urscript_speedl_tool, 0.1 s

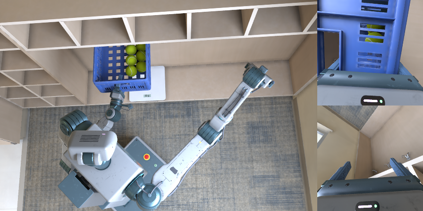R 348 1430 516, 35 86 37, -72 0 69, 110. L -352 1753 620, 23 0 97, 1 100 0, 110. Camera 2698, -8 96 26, 100 8 0

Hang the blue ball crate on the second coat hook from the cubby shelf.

speedl(in_tool([0.000, 0.000, 0.000, 0.00, 0.00, 0.00]), a=5) # right
rq_move(0) # right
speedl(in_tool([-0.009, 0.023, 0.023, 0.00, 0.00, 0.00]), a=5) # left
rq_move(23) # left
